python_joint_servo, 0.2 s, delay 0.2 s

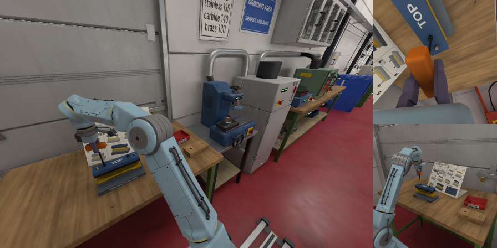R joints -8 34 30 62 -49 105 -72, 589 225 227, 1 0 -100, -96 29 -1, 21. Torso joints 450. Base. Camera 16 134 585, 73 -49 -48, -56 -83 0
arm.servo_j([-0.134, 0.597, 0.516, 1.090, -0.862, 1.829, -1.260])
arm.gripper.move(0.021)
torso.move(0.450)
base.move(0.000, 0.000, 0.000)

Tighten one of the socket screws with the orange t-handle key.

arm.servo_j([-0.063, 0.611, 0.634, 1.098, -0.943, 1.848, -2.050])
arm.gripper.move(0.000)
